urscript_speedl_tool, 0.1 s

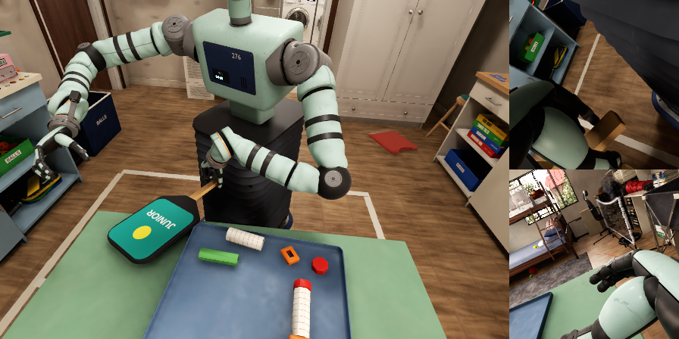R -396 376 469, 75 34 -57, -61 0 -80, 61, tips 13 2 105, 18 76 106, 3 76 105. L -107 576 654, 11 99 -9, 79 -14 -60, 22, tips 13 -15 104, 12 -64 105, 5 -37 62. Base. Camera 599, 3 62 79, 100 -5 0

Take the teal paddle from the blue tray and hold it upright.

speedl(in_tool([0.000, 0.000, 0.000, 0.00, 0.00, 0.00]), a=5) # right
rq_move(61) # right
set_thumb([0.000, 0.000, 0.000]) # right
set_index([0.000, 0.000, 0.000]) # right
set_middle([0.000, 0.000, 0.000]) # right
speedl(in_tool([-0.001, -0.009, -0.004, 0.00, 0.00, 0.00]), a=5) # left
rq_move(205) # left
set_thumb([0.000, -0.015, 0.000]) # left
set_index([0.000, 0.020, 0.000]) # left
set_middle([0.000, 0.000, 0.000]) # left
set_base([0.000, 0.000, 0.00])
